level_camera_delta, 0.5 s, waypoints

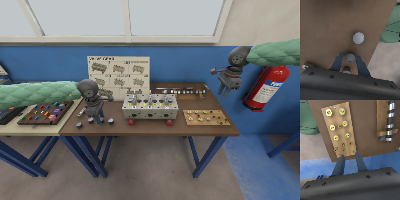R 392 384 508, 0 100 0, -3 0 100, 32. L -284 509 447, 0 100 0, 0 0 -100, 40. Base. Head 0 39. Camera 536, 0 64 77, 100 0 0

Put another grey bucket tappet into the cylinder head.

R500500500 L503490501500501500460 B500500500
